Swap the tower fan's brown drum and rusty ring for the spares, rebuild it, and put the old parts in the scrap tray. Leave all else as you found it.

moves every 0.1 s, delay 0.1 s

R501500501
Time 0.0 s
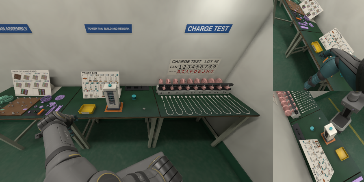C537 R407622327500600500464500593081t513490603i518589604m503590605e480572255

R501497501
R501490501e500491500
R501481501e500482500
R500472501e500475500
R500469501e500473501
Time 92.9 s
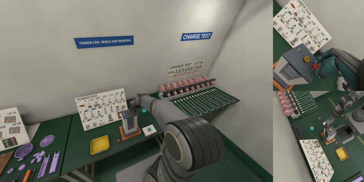C537 R492631367501600499454501589014t513525604i520551605m505551605e526551277

R500499502500451501500
R500499502500442501500e463508538
R500499502500435502500
R500499502500432502500t498512496
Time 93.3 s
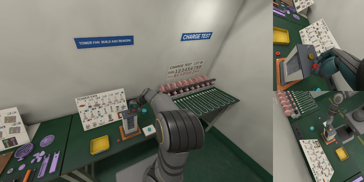C537 R492631367502600500413502550014t513525604i520552605m505552605e520552285

R500499502499432502500
R500499501499431501500
R500500501499431501500
R500500501499432500500e483532540
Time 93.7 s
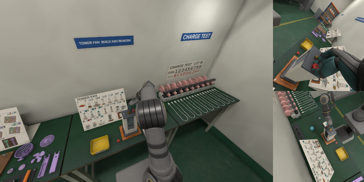C537 R492631367501600502408501461014t513525604i520551605m505551605e507562307

R500499501498448500500
R500499501498470500500
hold
hold
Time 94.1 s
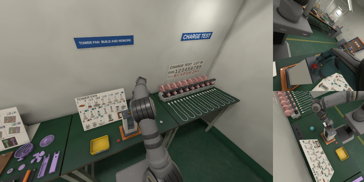C537 R492630367500600501443500418014t512525604i520552605m505552605e504568314

Rt498511497
Rt497507498i499495499m501495498
Ri499496499m500496498
R500500501500502500500t499503499i500498499m500498499
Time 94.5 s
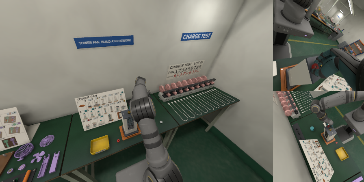C537 R492630367500600500443500418014t512525604i520552605m505552605e504569314

R500500501500503500500t501500500i500500499m499500500
R500499501500506500500t501499500i500501500m500501500
R500498501500508500500t501499500i500502500m500502500
R500498500500523500500t500498500i500502500m500502500
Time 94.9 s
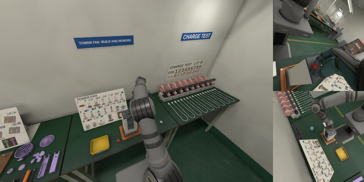C537 R492630367500600500441500419017t512523604i520553605m505553606e504568314

R500498500500542500500t500496500i500504500m500504500
R500498500500558500500t500496500i500505500m500506500
R500498500500566500500e514471458
R500498500500568501500
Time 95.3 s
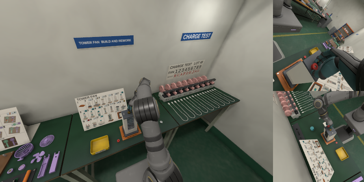C537 R492630367501600500413501451024t512520604i520557605m505557605e507563308

R500499500500569501500
R501499501500568501500
R501500501500567500500
R501500501500560500500
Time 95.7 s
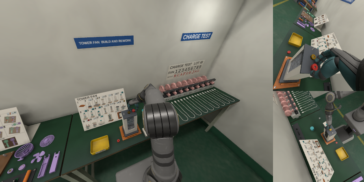C537 R492630367500600500405500531028t512519604i520559605m505560605e515554290

R500499501501552500500
R500498502502544500500
R499498503502541500500
R499498502501540500500
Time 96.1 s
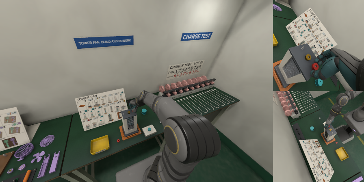C537 R492630367500600499449501586028t512519604i520559605m505560605e527551277

R499499502501541500500
R500499502501541500500
R501499502501548500500
R501499502501556500500
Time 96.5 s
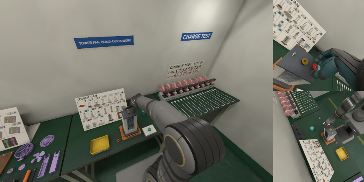C537 R492630367500600499489501599028t512519604i520559605m505560605e525551276

R501499503501564500500
R501499503501567499500
R501499502501569499500
R501500500500569499500
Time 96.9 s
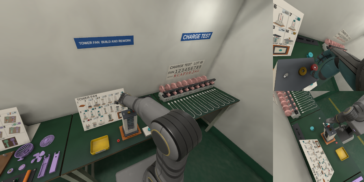C537 R492630368499600500564500577028t512519604i520559605m505560605e515553287

R501501499500570500500
R501502499499569500500
R501503499499569500500
R500503499499568500500
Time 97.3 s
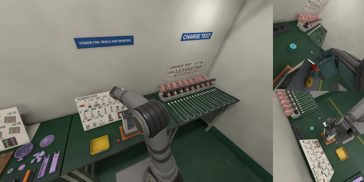C537 R493630368499600501599500514028t512519604i520559605m505560605e507558298

R500502500499552500500
R500501500499530500500
hold
hold
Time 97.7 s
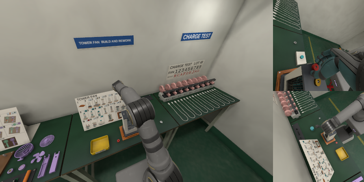C537 R492630367500600500587500450028t512519604i520559605m505560605e501566309

hold
Rt500501500i500499500m501498500
Rt500505500i500496500m501495500
Rm500495500
Rt500504500i500496500m500494500
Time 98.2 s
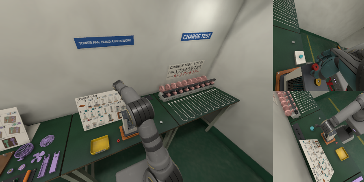C537 R492631367500600500586500449025t512520604i520558605m506558606e501566309

Rt500504500i500496500m500494500
Rt500499500i500495500m500494500
Ri500495500m500499499
Ri499495500m500500499
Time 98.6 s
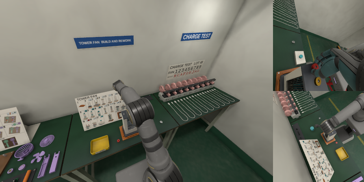C537 R492630367500600500586500449017t512522604i521551606m506552606e501566309

Rt501505499i499499499m500496498
Rt501510498i499497498m500493498
Rt501511498
R500499501500496500500i499496499m499494498
R500499501500490500500t501509498
R501499501500473500500
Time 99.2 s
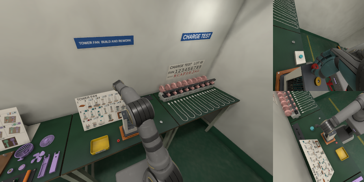C537 R492630367500600500587500451014t512524604i520552605m505552606e501566308

R501500501500455500500
R501500501500440500500
R500499501500434500500
R500499501501432500500t499510497i499496498m500493497
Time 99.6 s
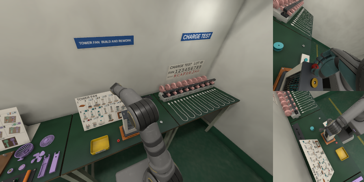C537 R493631368500600500600500493014t513524604i520551605m505551606e504561302

R500499501501432500500t499511497i499495498
R500499501501431500500t499513496m500493497
R500499501500432500500
R500499500500435500500
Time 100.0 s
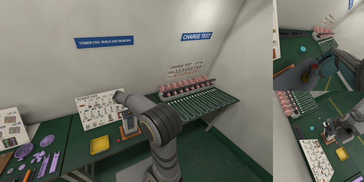C537 R492630368500600500565500576014t513524604i520550605m505551605e518552284

R500500500500440500500m500493497
R500500500500445500500
R500500501500451500500
R501499501501457501500
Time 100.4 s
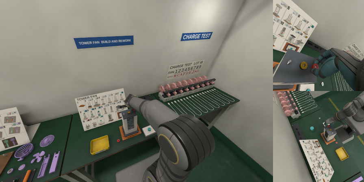C537 R492631367500600499506501600013t513525604i520551605m505551605e523551277

R501499501500460501500
R501500501500461501500
R501500502500460501500
R501500501500458501500
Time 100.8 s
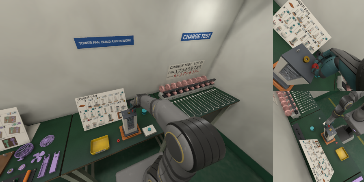C537 R492631367501600500451501587013t513525604i520551605m505551606e527551278

R500499501500453501500t498511496m500491496
R500499502500444501500
R500499502500437501500e456514548
R500499502500432501500
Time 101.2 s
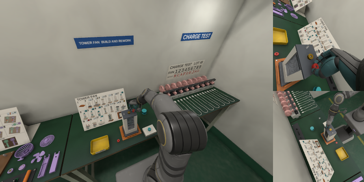C537 R492631367502600500415501553013t513525604i520551605m505552606e521552284

R500499502499431501500
R500499501499431501500
R501499501498431501500
R501499501498431501500
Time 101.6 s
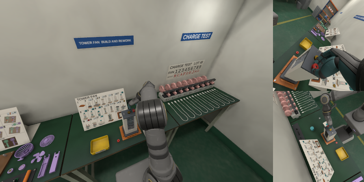C537 R492630367501600502406501465014t513525604i520551605m505551605e507562306

R501499501498444500500e486527531
R500499501499466500500
hold
hold
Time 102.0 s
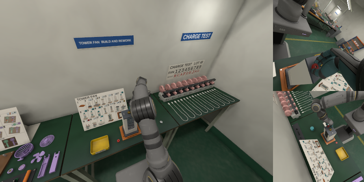C537 R492630367500600501440500420014t513525604i520551605m505551605e504568313

Rt497509497i500496499m500492496
Rt497507498i500497499m500493497
Rt497508498
R500499501500501500500t499504499i499498500m500496499
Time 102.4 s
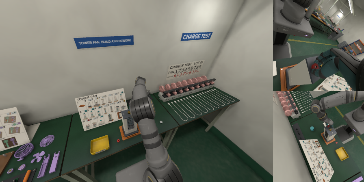C537 R492630367500600500443500418014t512524604i520551605m505551605e504569314

R500499501500503500500t501500500i499500500m499500500
R500499501500505500500i500501500m500501500
R500499501500507500500t500499500i500502500m500502500
R500498501500519500500t500498500i500502500m500502500
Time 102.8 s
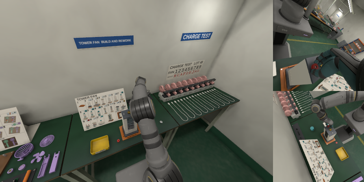C537 R492630367500600500440500420017t513523604i520553605m505553606e504568313

R500498500500538500500t500497500i500502500m500503500
R501498500500556500500t500496500i500505500m500506500
R501498500500565501500e514471459
R501498501500568501500
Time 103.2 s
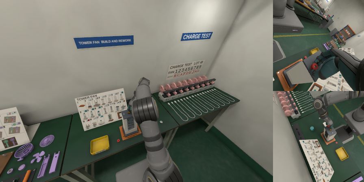C537 R492630367501600501410501456024t512520604i520557605m505557606e508561304

R500499501500568501500
R500499500500568501500i500501500
R501500500500567500500m500500499
R501500500500562500500
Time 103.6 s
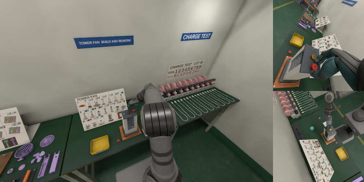C537 R492630367501600500404500526028t512519604i520559605m505559606e514554291

R501499501501554500500
R500498502501546500500
R499498503502541500500
R499498503501540500500
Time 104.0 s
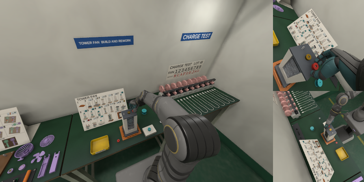C537 R492630367501600499442501582028t512519604i520560605m505559605e527551279

R499498502501540500500
R500499502501541500500
R500499502501546500500
R501499502501555500500
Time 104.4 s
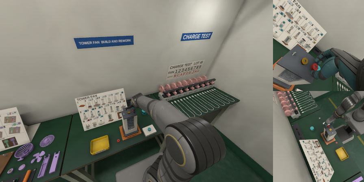C537 R492630367500600499486501599028t512519604i520560605m505559605e526551276

R501499502501562500500
R501499503501567499500
R501500502501569499500
R501500501500570499500
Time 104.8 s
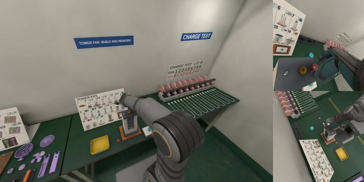C537 R492629368499600500561501579028t512519604i520560605m505559605e516553286

R501501500500569499500
R501501499500569500500
R500502499500569500500
R500502499499569500500
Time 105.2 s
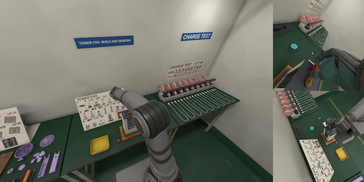C537 R493630368499600501600500508028t512519604i520560605m505559605e504560300

R500502500499556500500
R500501500499534500500
hold
hold
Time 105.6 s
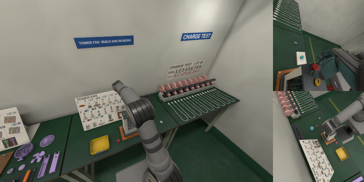C537 R492630367500600500587500450028t512519604i520560605m505559605e501566309

R501500500
hold
Rt500504500i500495500m500496500
hold
Ri500495500m500496500
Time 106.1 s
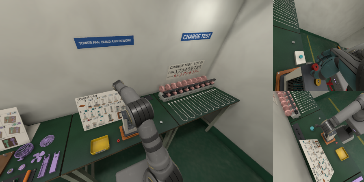C537 R492630367500600500586500449024t512521604i520557605m505558605e501566309

Rt500503500i500495500m500496500
Rt500503500i500495500m500496500
Rt500503500i500494500m500496500
Rt500498500m500501500
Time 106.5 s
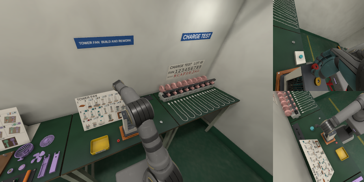C537 R492630367500600500586500449017t513523604i520552606m505554605e501566309

Rt500504499i499498499m500498499
Rt501510498i498496498m500496498
hold
R500500501500497500500t501507499i499497499m500497499
R501500500500492500500t501507498i499496499
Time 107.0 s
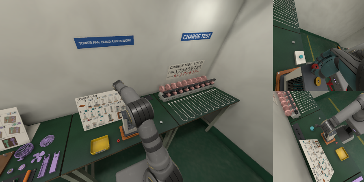C537 R492630367500600500586500450014t513525604i520551605m505553605e501566309

R501500500500478500500
R501500501500458500500m500496499
R501499501500442500500t500508498i500495498
R500499501500434500500
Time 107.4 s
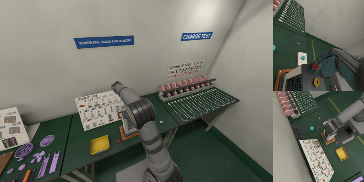C537 R493630367500600500598500480014t514525604i519550606m505552605e503561302

R500499501500432499500
R500499501500432499500t499510497
R500499500501432500500t499512497m500496498
R501500500500432500500t499512496i499496499
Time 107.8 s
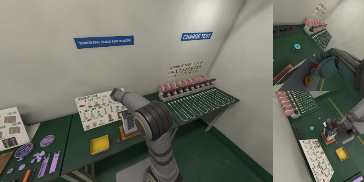C537 R492630368500600500582500558013t513525604i520549605m505552605e514553288

R501500500500434500500
R501500500500439500500
R501500500500444501500m500495498
R502499501500450501500
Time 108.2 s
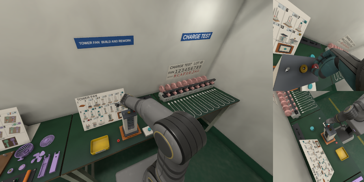C537 R492630367501600499526500597013t513526604i520550605m505553605e522551279

R502499502500456501500
R502499502501460501500
R502500502500461501500
R502500502500460501500
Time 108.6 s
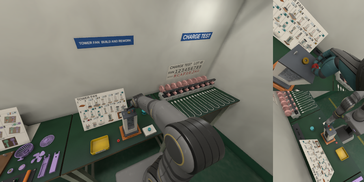C537 R492630367501600500464500593013t514526604i520550605m505553605e527551277

R501500502500458501500
R500499502500454501500
R500499502500446501500
R500499502500438501500e455513545
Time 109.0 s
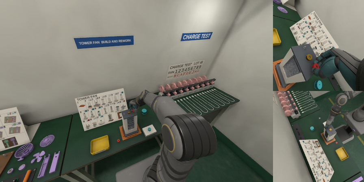C537 R492630367501600500422501563013t514526604i520551605m505553605e521552284

R500499503500433502500t498510497i499494498
R500499502500432502500
R500499502499431501500
R500499501499431501500
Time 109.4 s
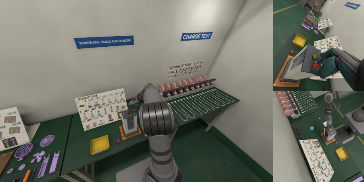C537 R492630367501600501400501500013t513526604i521550605m505553605e510557297

R500500501498431500500
R500500501498440500500
R500500501498461500500e490519520
hold
